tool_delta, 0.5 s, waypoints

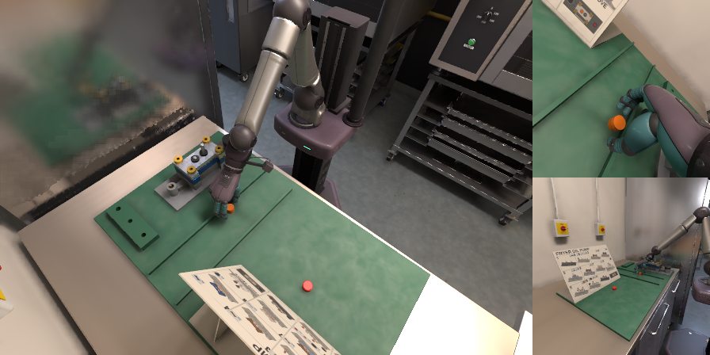R -97 783 476, 0 100 0, -51 0 -86, 49, tips 15 14 125, 24 80 126, 6 76 126, -10 40 66, -22 39 59. Base. Camera 817, 2 79 61, 100 -2 0

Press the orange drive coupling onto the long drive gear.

R500500501500500500482t500507500i500487500m500488500r500500500l500500500 B500500500
